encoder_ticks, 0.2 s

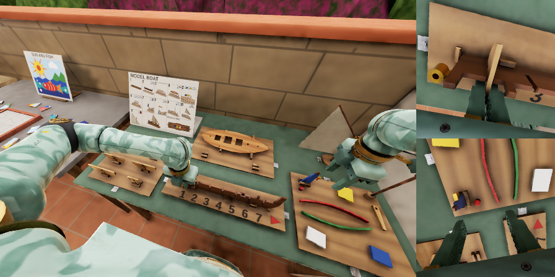R joints 98 59 -99 109 118 -99 -11, 453 -295 169, 0 0 -100, -100 -2 0, 55. L joints 70 48 -93 125 93 -98 -70, 337 183 48, -2 0 -100, 1 -100 0, 4. Torso joints 349. Base. Head 17 47. Camera 138 23 572, 65 20 -73, 29 -96 0
3165,2717,917,3284,3395,925,1924,55,2841,2598,985,3471,3107,928,1250,4,349,0,0,2048,2243,2585

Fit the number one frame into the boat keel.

3165,2717,917,3284,3395,925,1923,55,2834,2597,985,3465,3097,934,1244,0,349,0,0,2048,2243,2585
